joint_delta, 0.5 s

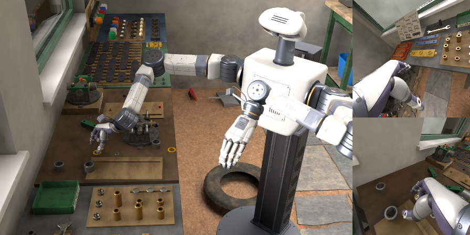R joints 87 65 -109 91 42 -83 153, 580 -547 93, 46 -15 -88, -27 -96 3, 36, tips 15 12 124, 15 81 126, 6 44 74, -10 40 66, -22 39 59. L joints 102 35 -80 123 70 -97 85, 476 73 302, 0 0 -100, -100 0 0, 96, tips 15 12 123, 21 -106 124, 4 -106 125, -13 -107 122, -28 -104 102. Torso joints 682. Base. Camera 1382 618 1085, -64 -56 -52, -66 75 1

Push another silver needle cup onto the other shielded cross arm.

R379374633371451365695501t500500500i500500500m500500500r500500499l500500500 L500500500499500500499500 B500500500
